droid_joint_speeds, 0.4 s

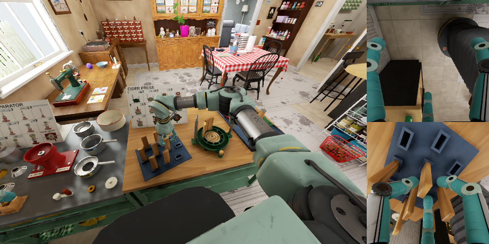R joints 85 24 -98 87 -123 95 29, 533 -101 128, 0 -1 -100, -99 -12 0, 36, tips 0 -26 146, 23 13 147, -22 13 147. L joints 102 80 -69 131 -126 148 -73, 294 380 363, 0 0 -100, 35 -93 0, 142, tips 0 82 147, 71 -41 147, -71 -41 147. Torso joints 429. Base. Head -22 43. Camera 103 -29 669, 68 -27 -69, -37 -93 0

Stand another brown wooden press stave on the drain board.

[0.00, 0.00, 0.00, 0.00, 0.00, 0.00, 0.00, 0.83, 0.000, 0.022, 0.000, -0.018, -0.010, 0.000, 0.015, -0.010, 0.000, 0.00, 0.00, 0.00, 0.00, 0.00, 0.00, 0.00, 0.00, 0.000, 0.000, 0.000, 0.000, 0.000, 0.000, 0.000, 0.000, 0.000, 0.000, 0.000, 0.000, 0.000, 0.00, 0.00]
